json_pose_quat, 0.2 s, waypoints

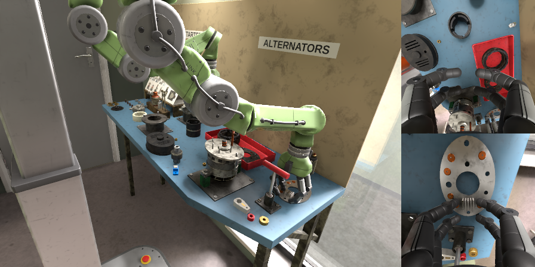R 482 -292 21, 0 0 -100, 11 -99 0, 30, tips 19 -24 147, 18 23 147, -18 23 147, -18 -23 147. L 474 145 195, 0 0 -100, 94 -34 0, 22, tips 18 19 130, 18 -19 130, -18 -19 131, -18 19 131. Base. Camera -97 -591 500, 54 72 -43, 81 -58 4
{"right": {"position": [0.482, -0.292, 0.021], "rotation": [0.000, 0.998, 0.056, 0.001], "gripper": 0.030, "thumb": [0.019, -0.024, 0.147], "index": [0.018, 0.023, 0.147], "middle": [-0.018, 0.023, 0.147], "ring": [-0.018, -0.023, 0.147]}, "left": {"position": [0.474, 0.145, 0.195], "rotation": [0.000, 0.819, 0.573, 0.000], "gripper": 0.022, "thumb": [0.018, 0.019, 0.130], "index": [0.018, -0.019, 0.130], "middle": [-0.018, -0.019, 0.131], "ring": [-0.018, 0.019, 0.131]}, "base": [0.000, 0.000, 0.000]}

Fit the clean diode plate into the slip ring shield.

{"right": {"rotation": [0.001, 0.998, 0.056, 0.002], "gripper": 0.029, "thumb": [0.019, -0.021, 0.147], "index": [0.018, 0.020, 0.147], "middle": [-0.018, 0.020, 0.147], "ring": [-0.018, -0.020, 0.147]}, "left": {"position": [0.474, 0.146, 0.195], "index": [0.018, -0.020, 0.131], "middle": [-0.018, -0.020, 0.131]}}
